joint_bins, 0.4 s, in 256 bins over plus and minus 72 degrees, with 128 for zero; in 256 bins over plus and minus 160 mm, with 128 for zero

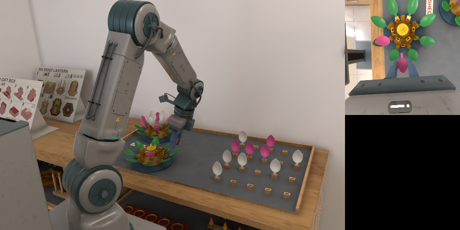R joints 23 19 20 117 15 49 71, 480 29 109, -3 31 -95, 99 10 0, 26. Torso joints 463. Base. Camera -364 -496 568, 80 50 -33, 51 -86 -5

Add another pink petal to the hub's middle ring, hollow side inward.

126 129 129 130 131 123 132 54 128 128 128 128
